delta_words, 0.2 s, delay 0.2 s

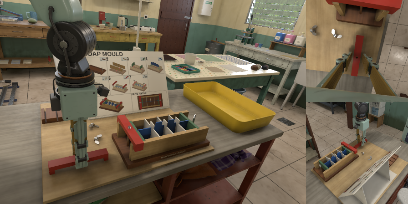R -170 430 446, 0 100 0, 47 0 -88, 44. Camera 484, 6 45 89, 99 -13 0

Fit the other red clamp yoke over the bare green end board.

R right 0 close 25
